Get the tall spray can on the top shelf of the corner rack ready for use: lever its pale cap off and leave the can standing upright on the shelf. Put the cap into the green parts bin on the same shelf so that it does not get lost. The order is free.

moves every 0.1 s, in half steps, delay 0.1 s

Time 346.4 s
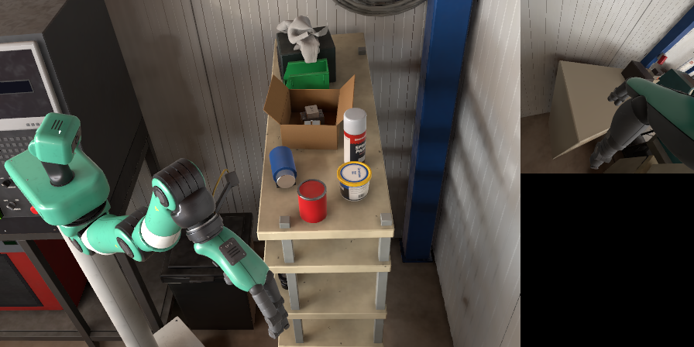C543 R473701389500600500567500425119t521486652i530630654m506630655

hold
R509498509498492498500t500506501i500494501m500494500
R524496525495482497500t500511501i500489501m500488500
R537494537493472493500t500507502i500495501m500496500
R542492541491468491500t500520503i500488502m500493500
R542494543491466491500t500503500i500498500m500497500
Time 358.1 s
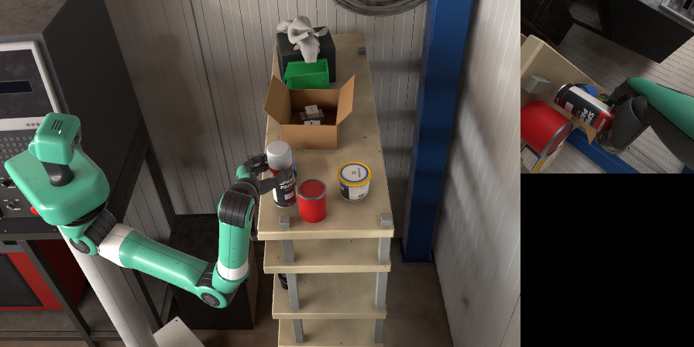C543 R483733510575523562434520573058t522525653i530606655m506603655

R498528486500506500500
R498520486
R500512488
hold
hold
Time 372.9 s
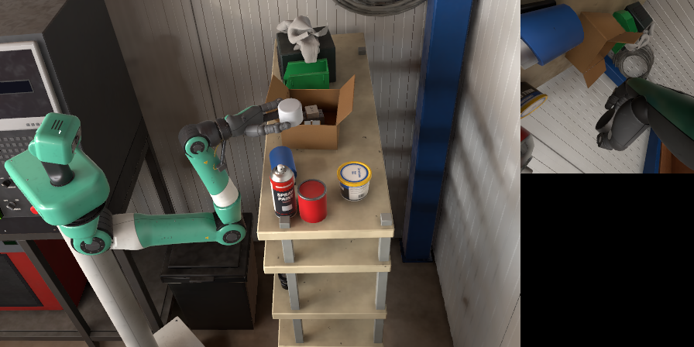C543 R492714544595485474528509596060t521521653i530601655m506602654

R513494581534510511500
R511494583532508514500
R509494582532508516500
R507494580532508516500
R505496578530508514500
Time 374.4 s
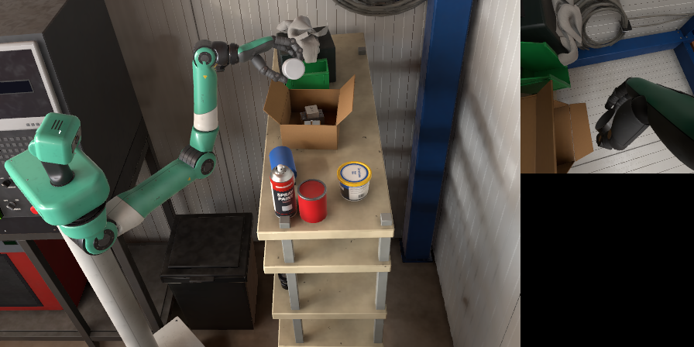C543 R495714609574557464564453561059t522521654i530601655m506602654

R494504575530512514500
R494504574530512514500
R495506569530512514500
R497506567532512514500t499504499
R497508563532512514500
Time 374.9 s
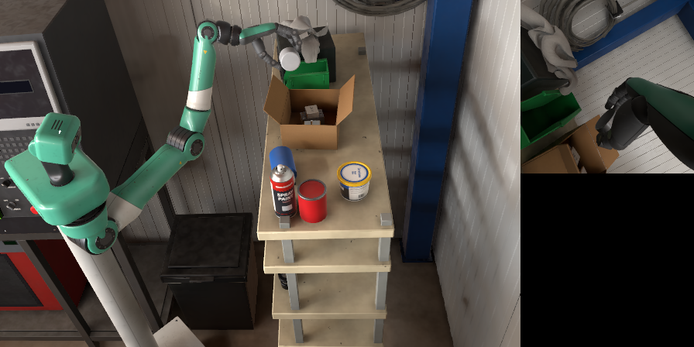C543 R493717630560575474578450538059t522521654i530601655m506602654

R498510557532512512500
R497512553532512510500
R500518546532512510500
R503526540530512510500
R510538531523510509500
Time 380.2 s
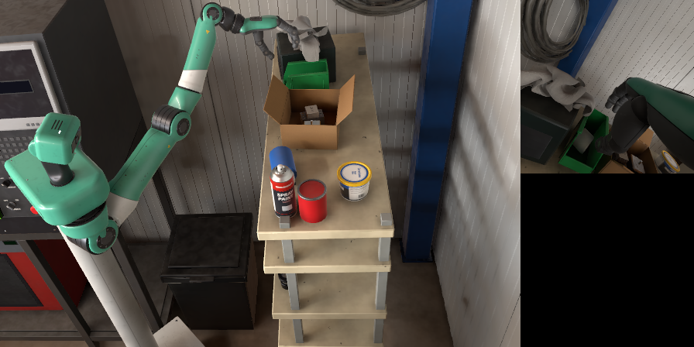C543 R489721651544590500590456500072t521511653i530604655m506604655

hold
hold
hold
hold
hold
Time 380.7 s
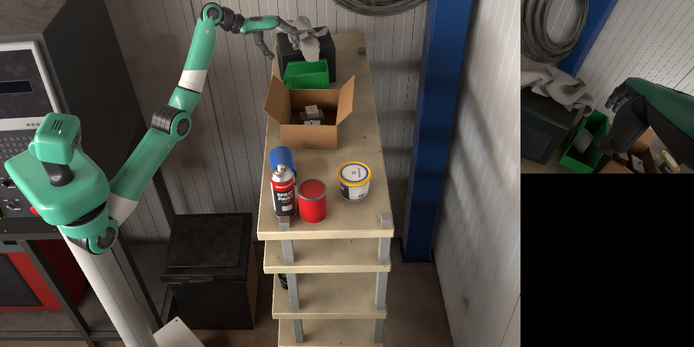C543 R489721651544590500590456500072t521511653i530604655m506604655

done
